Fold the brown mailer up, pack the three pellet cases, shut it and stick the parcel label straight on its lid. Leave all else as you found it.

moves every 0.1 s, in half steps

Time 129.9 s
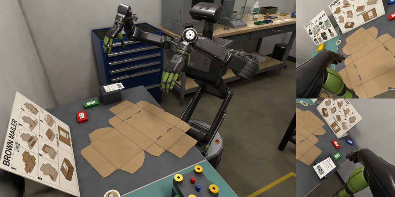C535 R448604525500600501436500423096t515488623i521606624m504606625r487607622l472604602e467603603 L521619447500600500565499576096t515512623i521394624m504394625r487393622l472396602e606602451

R504498501 L504498501
R504492499 L504494501
R502482500e500484498 L502482500e498486500
R502466502e500468500 L502466500e498470500
R502454502e500458500 L502454500e500458500
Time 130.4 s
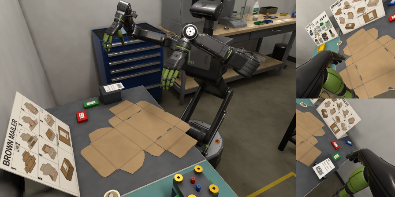C535 R447599525500600501436501423096t515488623i521606624m504606625r487607622l472604602e467599603 L521614447501600500565499576096t515512623i521394624m504394625r487393622l472396602e605598451

R504446501e501454494 L504446501e498452502
R504448499e501456494 L504450501e498456502
R504456499e500460498 L504458501e498462500
R504458499e500460498 L502458500e498460500
R504456501e500460500 L502456500e500458500
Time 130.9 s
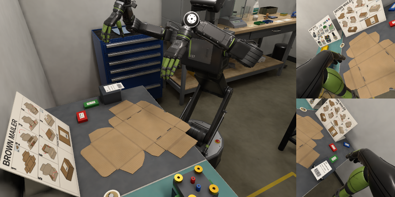C535 R448587525500600501436501423096t515488623i521606624m504606625r487607622l472604602e467587602 L521601447501600500565499576096t515512623i521394624m504394625r487393622l472396602e605587451

R504456501e500460500 L502458502e500460500
R504458501e500460500 L504460501e500462500
R502462502e500462500 L504462501e500464500
R502462502e500464498 L504462501e500464500
R504468499e498468500 L504468501e500468498
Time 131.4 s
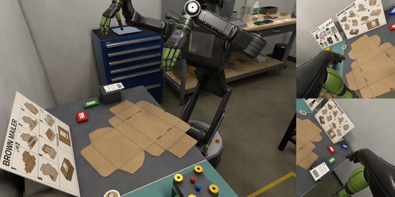C535 R447576525500600501436500423096t515488623i521606624m504606625r487607622l472604602e467577602 L521591447501600500565499576096t515512623i521394624m504394625r487393622l472396602e605576451

R504480499e498476502 L504480499e501478496
hold
hold
hold
hold
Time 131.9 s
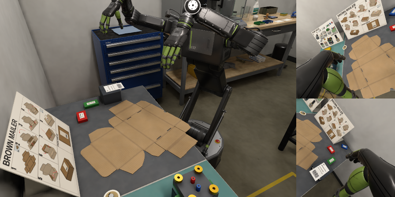C535 R447575525500600501436501423096t515488623i521606624m504606625r487607622l472604602e467574603 L521590447501600501565499576096t515512623i521394624m504394625r487393622l472396602e606573451

hold
B501503497
B504512490
B507524481
B511536472
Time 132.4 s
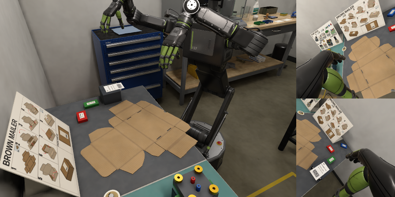C535 R449575526500600500433500426096t515488623i521606624m504606625r487607622l472604602e471574602 L520590445501600500568499573096t515512623i521394624m504394625r487393622l472396602e606573446

B514545464
L507500494 B517553458
B519558454
B520561451
B520560451
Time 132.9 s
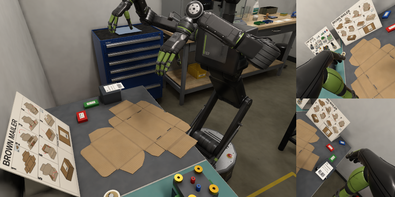C535 R461575521500600501422501438096t515488623i521606624m504606625r487607622l472604602e493574594 L517590430501600501579499561096t515512623i521394624m504394625r487393622l472396602e601573419

B519558453
B518553457
B515546462
B512537470
B508527478
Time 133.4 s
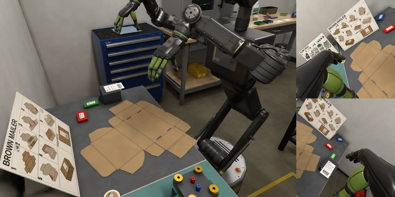C535 R469575517500600501414501450096t515488623i521606624m504606625r487607622l472604602e513574585 L511590418501600501587499549096t515512623i521394624m504394625r487393622l472396602e592573395

B504515488
hold
hold
hold
hold
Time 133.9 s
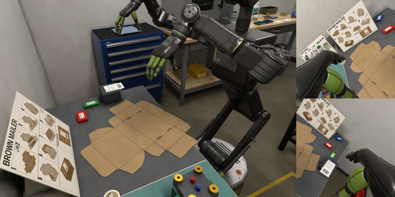C535 R469575519500600500413500451096t515488623i521606624m504606625r487607622l472604602e515574584 L510590419501600500588499548096t515512623i521394624m504394625r487393622l472396602e591573392

hold
hold
hold
hold
hold
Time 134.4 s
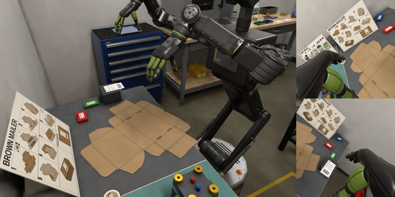C535 R469575518500600501413501451096t515488623i521606624m504606625r487607622l472604602e515574583 L511590418501600500588499548096t515512623i521394624m504394625r487393622l472396602e591573392

hold
hold
Li498500500m500512501r500507501l500501500
Li496500500m500543488r500533498l502518507
Li495500500m502559464r502561474l505549500
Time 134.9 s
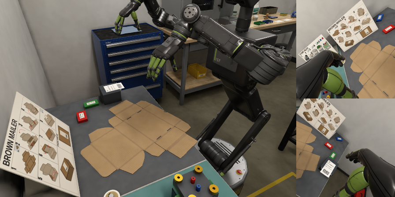C535 R469575518500600501413501451096t515488623i521606624m504606625r487607622l472604602e515574583 L510590418501600500588499548088t515512623i518395624m504424621r487415622l473406607e591573392

Lm502544454r502555453l507563475
Li498500500m502520465r504531452l505544455
Lr502506471l503516461
Lm500502493r500501488l501501482
Lm500501495r500500494l501500493
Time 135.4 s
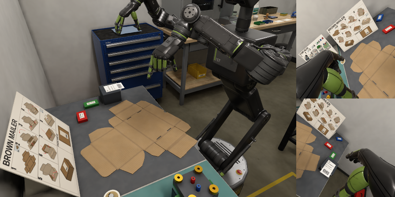C535 R469575518500600501413501451096t515488623i521606624m504606625r487607622l472604602e515574583 L510590418501600500588499548072t515512623i516395624m506456576r490460568l478462564e591573392

Ll501500495
L503500504502500502500l501500498
L498502511509500502500l500500499
L495506517515502503500e502504498
L491508526522502506500l500499499e502502498
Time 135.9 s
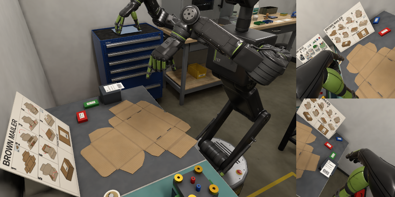C535 R469575518500600501413501451096t515488623i521606624m504606625r487607622l472604602e515574583 L509591422499600508588497547072t515512623i516395624m506457574r490460566l479461560e591574392

L491508535528500506500e502504498
L489510545534500507500e503510495
L488508551542498507500e501510496
L488502560551496508500e505512493
L487496566559494506500e505514493
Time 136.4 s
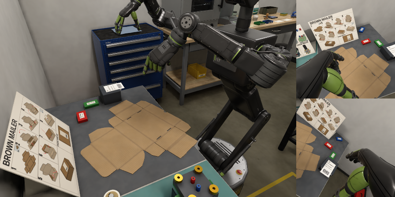C535 R469575518500600501413500451096t515488623i521606624m504606625r487607622l472604602e515574583 L505593437493589545587484546072t515512623i516395624m506457574r490460566l479461560e592575390

L488490570564492505500e505516493
L490480570572490503500e503516493
L489468566582486499500e508518490
L490454557589482494500e508518490
L487444546594480489500e508522490
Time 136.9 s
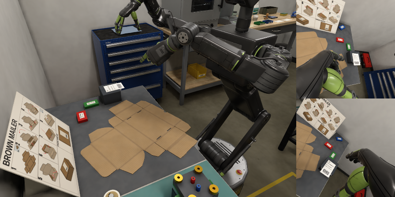C535 R469575518500600501413500451096t515488623i521606624m504606625r487607622l472604602e515574583 L501583457484537592581452534072t515512623i516395624m506457574r490460566l479461560e593579388

L484436530601476483500e508522490
L477430509606474478500e510524490
L472428485611472475500e510524490
L467432460614468470500e512524489
L464444436615468466500e509518492
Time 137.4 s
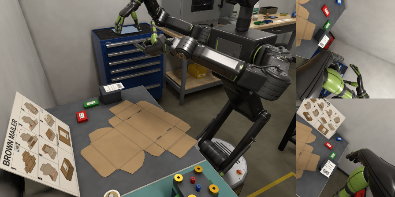C535 R469575518500600501413501451096t515488623i521606624m504606625r487607622l472604602e515574583 L491562454456452576560422485072t515512623i516395624m506457574r490460566l479461560e596584386

L462456418617468465500e511522492
L466470407617468465500e507516494
L474486407613472466500
L480502412607472465500
L486518423599474465500e504502497
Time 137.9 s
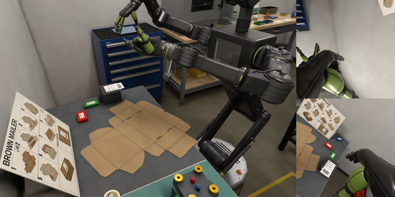C535 R469575518500600501413500451096t515488623i521606624m504606625r487607622l472604602e515574583 L481558426424436490550451428072t515512623i516395624m506457574r490460566l479461560e598587384

L494538434593472464500
L502560440588472461500
L510578449581470458500
L518590457576468455500
L528600468572468454500
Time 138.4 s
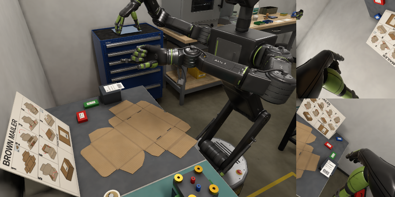C535 R469575518500600501413501451096t515488623i521606624m504606625r487607622l472604602e515574583 L483580411421498439561490422072t515512623i516395624m506457574r490460566l479461560e600586383

L536608476568468453500
L541614481565466452500e498504500
L539614484565464452500e493506504
L534614485568462455500e485514507
L528614486571458459500
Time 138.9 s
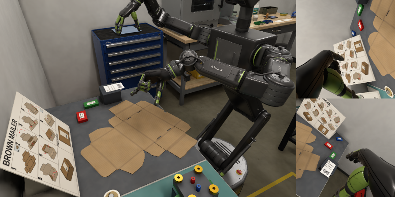C535 R469575518500600501413501451096t515488623i521606624m504606625r487607622l472604602e515574583 L494615406458567439583502445072t515512623i516395624m506457574r490460566l479461560e599589383

L522608489569456461500
L517598494566456466500
L516586501559458471500
L517572505550464473500
L516558507542468477500
